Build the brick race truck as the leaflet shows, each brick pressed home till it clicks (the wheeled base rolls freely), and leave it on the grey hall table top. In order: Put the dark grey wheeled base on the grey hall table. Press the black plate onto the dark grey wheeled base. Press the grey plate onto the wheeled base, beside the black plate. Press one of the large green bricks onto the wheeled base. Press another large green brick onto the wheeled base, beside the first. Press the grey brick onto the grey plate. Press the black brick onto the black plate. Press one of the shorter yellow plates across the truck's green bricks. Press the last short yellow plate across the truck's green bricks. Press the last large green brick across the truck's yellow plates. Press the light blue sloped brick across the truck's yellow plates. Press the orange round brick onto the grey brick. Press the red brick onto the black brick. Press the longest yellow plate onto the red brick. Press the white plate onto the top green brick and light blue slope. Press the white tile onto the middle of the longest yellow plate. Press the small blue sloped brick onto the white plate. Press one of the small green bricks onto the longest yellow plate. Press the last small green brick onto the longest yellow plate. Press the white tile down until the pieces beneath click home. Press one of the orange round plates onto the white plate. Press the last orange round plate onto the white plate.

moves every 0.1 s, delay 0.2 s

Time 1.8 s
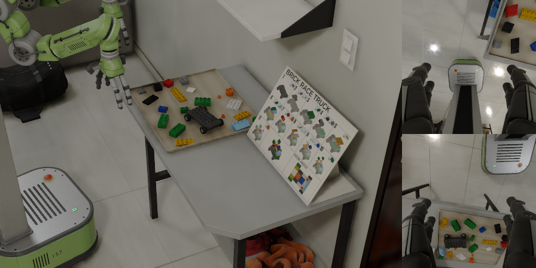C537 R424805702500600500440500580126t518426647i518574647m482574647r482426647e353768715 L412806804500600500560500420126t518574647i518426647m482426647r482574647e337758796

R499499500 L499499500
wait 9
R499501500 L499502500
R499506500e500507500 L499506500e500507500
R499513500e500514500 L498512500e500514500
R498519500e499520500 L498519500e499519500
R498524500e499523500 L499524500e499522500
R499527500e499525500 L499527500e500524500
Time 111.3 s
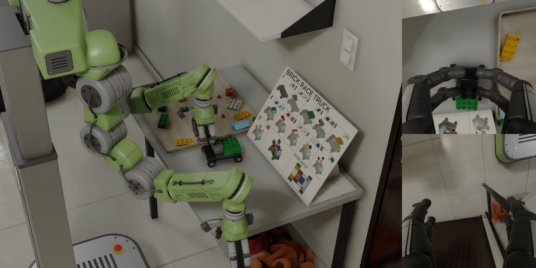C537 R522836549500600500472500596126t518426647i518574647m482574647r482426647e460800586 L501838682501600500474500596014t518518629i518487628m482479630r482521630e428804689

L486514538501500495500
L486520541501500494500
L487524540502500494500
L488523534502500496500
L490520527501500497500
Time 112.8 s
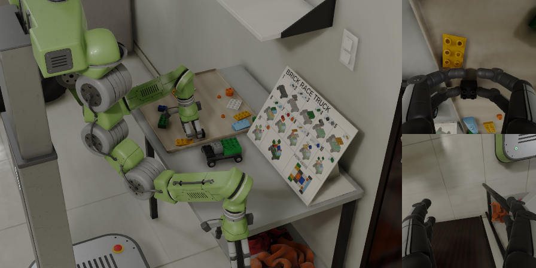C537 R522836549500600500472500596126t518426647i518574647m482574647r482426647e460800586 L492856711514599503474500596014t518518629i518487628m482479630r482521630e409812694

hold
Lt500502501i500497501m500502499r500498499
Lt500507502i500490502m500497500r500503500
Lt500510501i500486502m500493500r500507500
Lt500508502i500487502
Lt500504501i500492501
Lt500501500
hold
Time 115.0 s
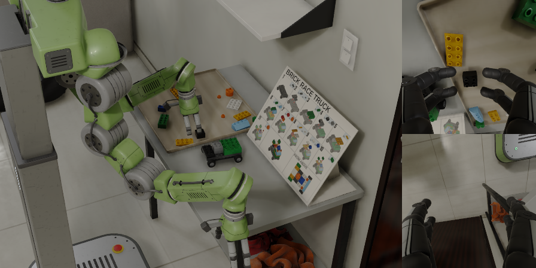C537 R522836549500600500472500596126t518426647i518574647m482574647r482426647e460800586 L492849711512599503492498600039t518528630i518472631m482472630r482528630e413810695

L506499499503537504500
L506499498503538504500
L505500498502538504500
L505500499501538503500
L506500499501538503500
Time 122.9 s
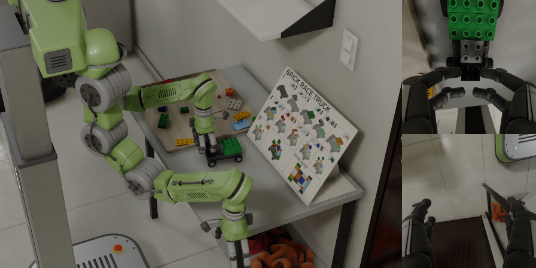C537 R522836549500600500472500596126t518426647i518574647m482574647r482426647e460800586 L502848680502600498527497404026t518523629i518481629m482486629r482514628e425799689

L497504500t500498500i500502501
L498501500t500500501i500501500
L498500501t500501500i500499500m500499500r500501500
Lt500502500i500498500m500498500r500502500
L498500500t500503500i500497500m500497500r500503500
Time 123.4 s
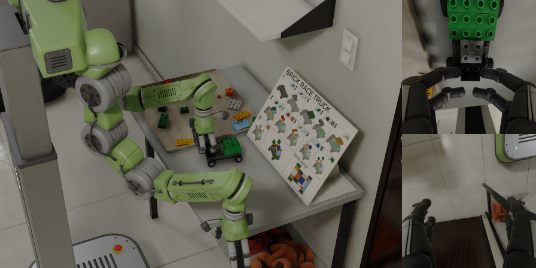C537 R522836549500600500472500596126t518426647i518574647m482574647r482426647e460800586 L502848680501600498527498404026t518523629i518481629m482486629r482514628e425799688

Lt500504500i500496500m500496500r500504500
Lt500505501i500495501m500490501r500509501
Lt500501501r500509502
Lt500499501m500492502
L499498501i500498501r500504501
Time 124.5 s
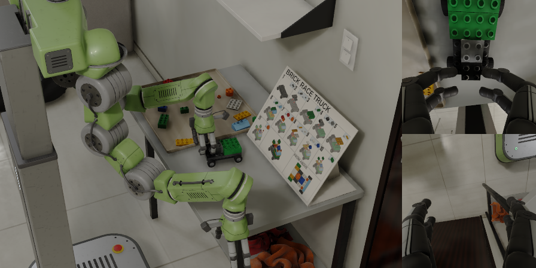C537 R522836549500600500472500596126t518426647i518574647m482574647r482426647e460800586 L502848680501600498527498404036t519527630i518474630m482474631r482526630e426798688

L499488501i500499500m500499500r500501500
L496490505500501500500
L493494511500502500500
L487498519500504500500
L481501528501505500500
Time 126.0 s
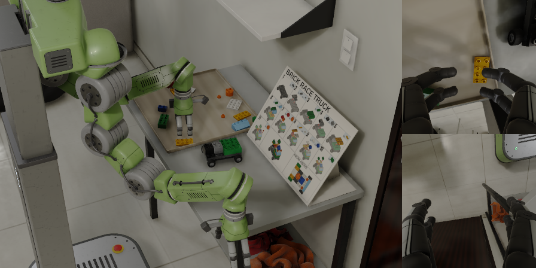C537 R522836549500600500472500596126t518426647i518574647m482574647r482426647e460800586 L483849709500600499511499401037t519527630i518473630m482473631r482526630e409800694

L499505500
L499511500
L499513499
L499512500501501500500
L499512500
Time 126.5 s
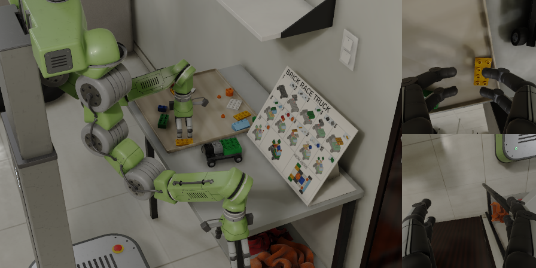C537 R522836549500600500472500596126t518426647i518574647m482574647r482426647e460800586 L483854709500600500511500401037t519527630i518473630m482473631r482526630e409801694

L499510500
L499507501
L499504501
L499502504
L500502509r500501501
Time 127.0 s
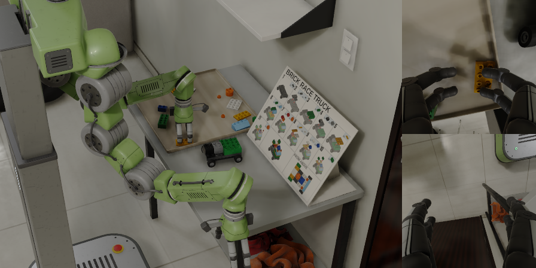C537 R522836549500600500472500596126t518426647i518574647m482574647r482426647e460800586 L484858709500600500510500400037t519527630i518473630m482473631r482526630e408802694

L501502516
L501502520t500501501r500501502
L501501518
L501500512
L500498505r500499499
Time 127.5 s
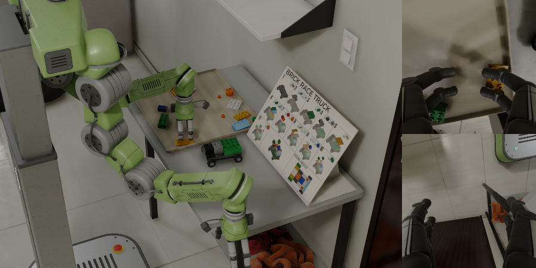C537 R522836549500600500472500596126t518426647i518574647m482574647r482426647e460800586 L485858716500600500510500400038t519527631i518473630m482473631r482528631e411802696

L499496501r500499499
L499494500t500499500
L499493500
L499493498
L499493494
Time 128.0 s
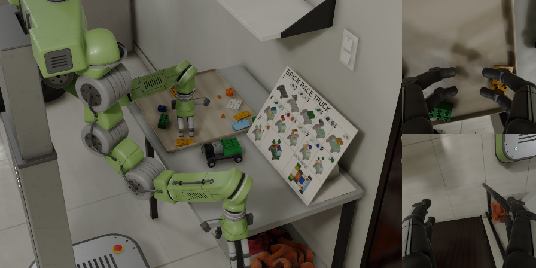C537 R522836549500600500472500596126t518426647i518574647m482574647r482426647e460800586 L485856717500600500510500400037t519527631i518473630m482473631r482527630e411801696

L500488488
L500484483
L500487485
L500492491
L500496496
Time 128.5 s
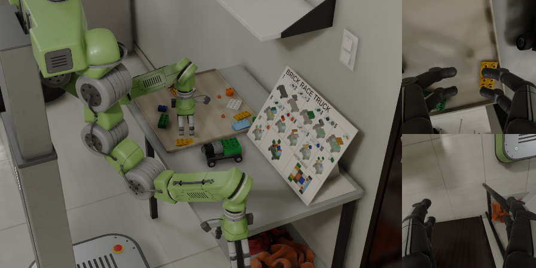C537 R522836549500600500472500596126t518426647i518574647m482574647r482426647e460800586 L485850711500600501510501400037t519527631i518473630m482473631r482527630e411800695

L499498499
hold
hold
L497506500
L496511499
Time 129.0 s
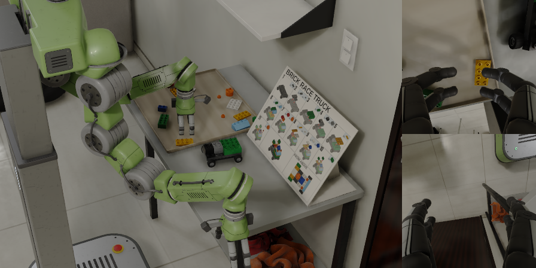C537 R522836549500600500472500596126t518426647i518574647m482574647r482426647e460800586 L485849710500600500510500400037t519527631i518473630m482473631r482527630e411799694

L495513498
L495513498
L496512499
L498510500
L500507501
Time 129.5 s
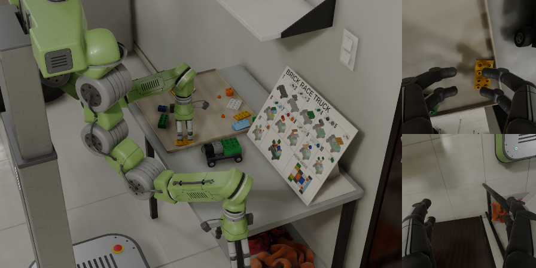C537 R522836549500600500472500596126t518426647i518574647m482574647r482426647e460800586 L483856709500600500510500400037t519527631i518473630m482473631r482527630e408802694

L500504501
L499503504
L499502508500499500500t500501500r500501501
L500502516
L501502521500500500500t500501501
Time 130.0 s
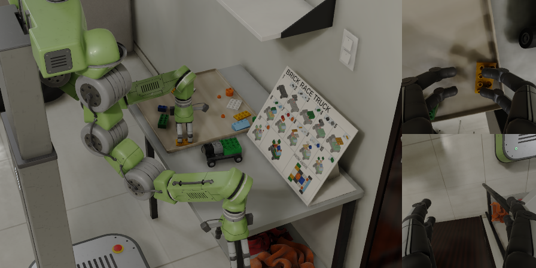C537 R522836549500600500472500596126t518426647i518574647m482574647r482426647e460800586 L484858710500600500510500401037t519526630i518473630m482473631r482527630e409802694

L501502518r500501502
L500501512
L499500506
L499498502r500499499
L499495500r500499499
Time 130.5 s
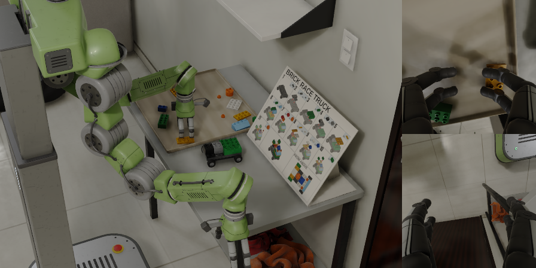C537 R522836549500600500472500596126t518426647i518574647m482574647r482426647e460800586 L485858717500600500510500401038t519527631i518473630m482473631r482528631e411802696

L499493500
L499493498
L499492494
L500488487
L501484483
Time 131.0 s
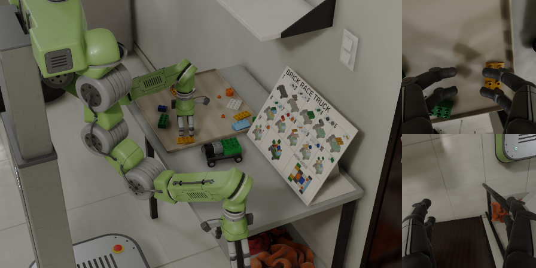C537 R522836549500600500472500596126t518426647i518574647m482574647r482426647e460800586 L485855716500600500510500401038t519528631i518473630m482473631r482527631e411801696

L500487486
L500492491
L500496496
hold
hold
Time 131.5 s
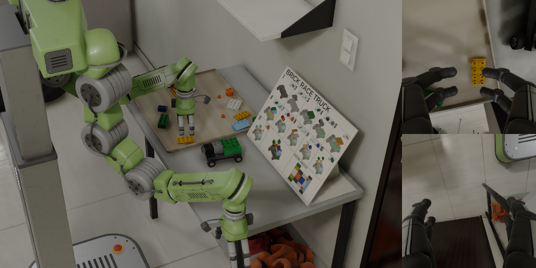C537 R522836549500600500472500596126t518426647i518574647m482574647r482426647e460800586 L485849710500600500510500401038t519528631i518473630m482473631r482527631e411799695

hold
L499497500
L499495500
L499494501
L499494501
hold
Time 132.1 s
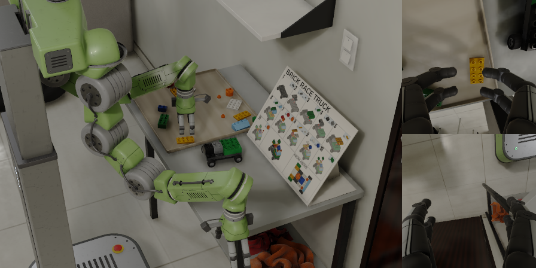C537 R522836549500600500472500596126t518426647i518574647m482574647r482426647e460800586 L485848710500600500510500401038t519528631i518473630m482473631r482527631e411799695

hold
hold
hold
B501501500
B505508500
B512521500
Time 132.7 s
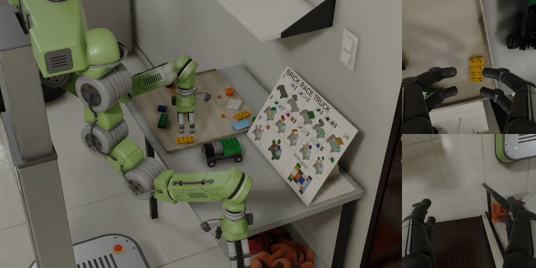C537 R522836549500600500472500596126t518426647i518574647m482574647r482426647e460800586 L485847710500600500510500401038t519528631i518473630m482473631r482527631e411798695

L499500503 B519534500
B524543501
B526546501
B525543501
B519532500
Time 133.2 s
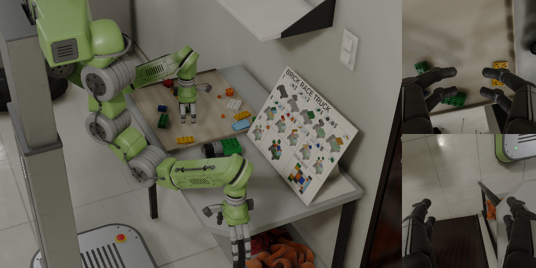C537 R524835573500600500472500596126t518426647i518574647m482574647r482426647e461800607 L487847734500600499511499401038t519528631i518473630m482473631r482527631e413798715

B510518500
hold
hold
hold
hold
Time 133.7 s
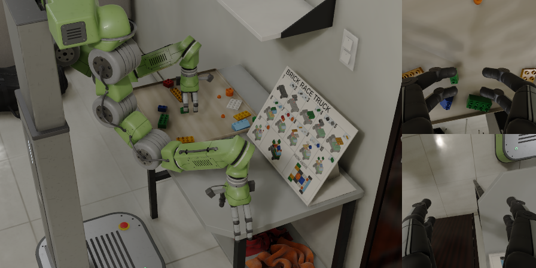C537 R525836580500600500472500596126t518426647i518574647m482574647r482426647e463800617 L488847741500600500511500401038t519528631i518473630m482473631r482527631e414798725

hold
hold
hold
hold
hold
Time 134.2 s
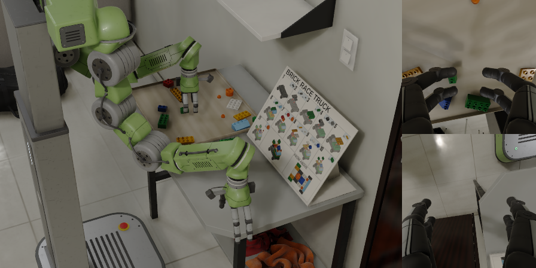C537 R525836580500600500472500596126t518426647i518574647m482574647r482426647e463800617 L488847741500600500511500401038t519528631i518473630m482473631r482527631e414798725

hold
L504498502500498500500
L511497503500496500500
L522496505500493500500
L532497506500490500500
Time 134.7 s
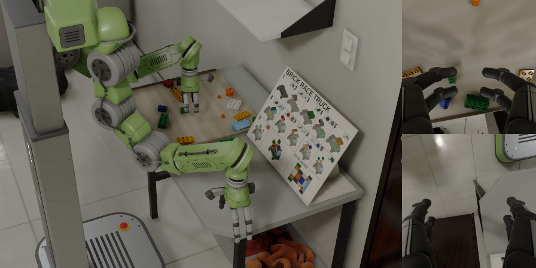C537 R525836580500600500472500596126t518426647i518574647m482574647r482426647e463800617 L491846742500600500515500401038t519528631i518473630m482473631r482527631e416798726

L545498508500486499500
L555500510500483499500
L559502512500482499500
L558504512500482499500
L549505510500484499500
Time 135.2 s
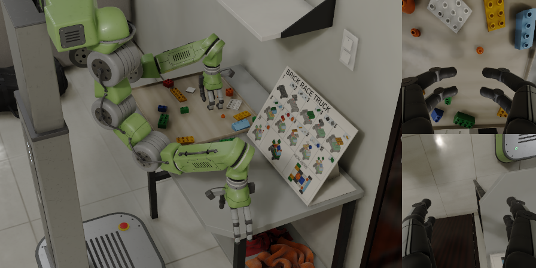C537 R525836580500600500472500596126t518426647i518574647m482574647r482426647e463800617 L515847746499600500539500408038t519528631i518473630m482473631r482527631e441792731

L539504507501487498500
L526504505501491498500
L515503503500495498500
L506501502
L501500501500499499500
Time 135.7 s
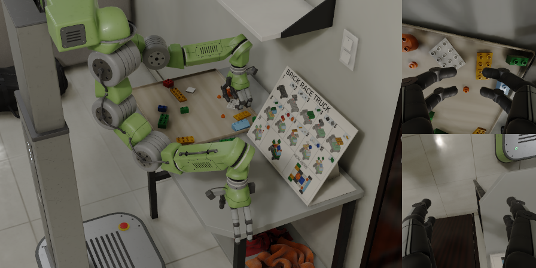C537 R525836580500600500472500596126t518426647i518574647m482574647r482426647e463800617 L534849749499600500557501418038t519528631i518473630m482473631r482527631e459782734

hold
hold
L501498498
L503497494
L507497487
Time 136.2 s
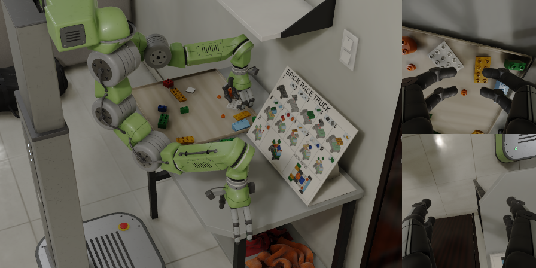C537 R525836580500600500472500596126t518426647i518574647m482574647r482426647e463800617 L535849749500600500558500418038t519528631i518473630m482473631r482527631e460782734

L511498482
L513499479
L513500480
L509500485500500499500
L505500491
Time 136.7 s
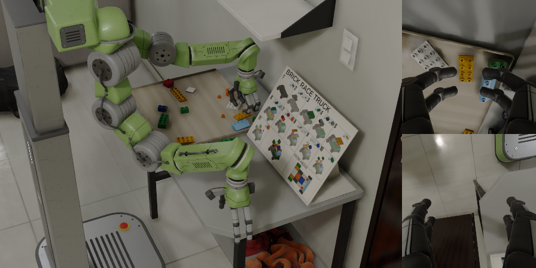C537 R525836580500600500472500596126t518426647i518574647m482574647r482426647e463800617 L541849740499600500557500418038t519528631i518473630m482473631r482527631e465777731

hold
hold
hold
hold
L499501500497500498500
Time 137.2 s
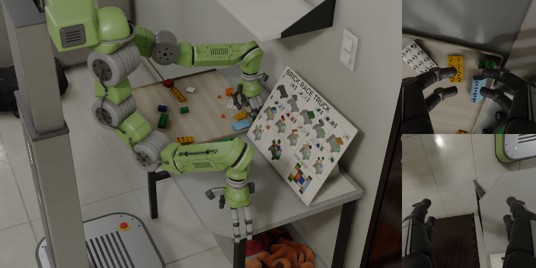C537 R525836580500600500472500596126t518426647i518574647m482574647r482426647e463800617 L543849738500600500557500418038t519528631i518473630m482473631r482527631e467776729

L498503501493500495500
L497506502486500491500
L497507503482500487500
L498506503485500489500e482523513
L498503502491500493500
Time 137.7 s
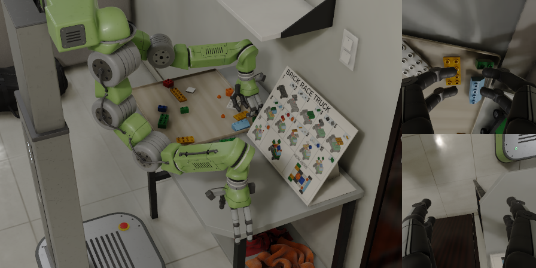C537 R525836580500600500472500596126t518426647i518574647m482574647r482426647e463800617 L543852738514597480556476421038t519528631i518473630m482473631r482527631e460783734

L499502500496500497500
hold
L499500500
hold
hold
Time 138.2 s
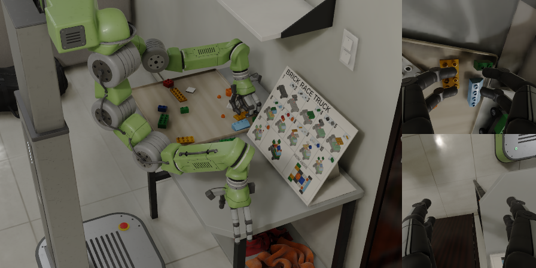C537 R525836580500600500472500596126t518426647i518574647m482574647r482426647e463800617 L543853738518595475555469422038t519528631i518473630m482473631r482527631e457787736

hold
L499495500
L499491500501500500500t500497499i500503500m500503500r500497500
L498491503503500502500t500495499i500505500m500505500r500495500
L497494506507500505500m500505500
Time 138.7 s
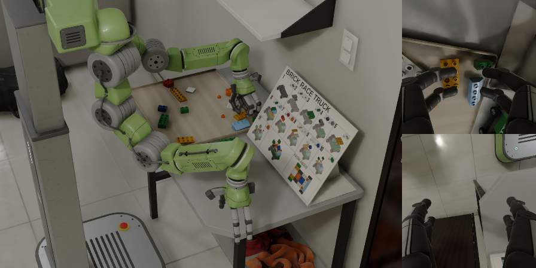C537 R525836580500600500472500596126t518426647i518574647m482574647r482426647e463800617 L543852738518595475555470422037t519527631i518474630m482474631r482527631e457787736

L496495512512500509500t500496500i500505500m500505500r500495500
L495495516517500512500
L496496513515500510500t500498500
L497498508510500507500t500502500
L497499504t500499499i500505498m500505498r500495498
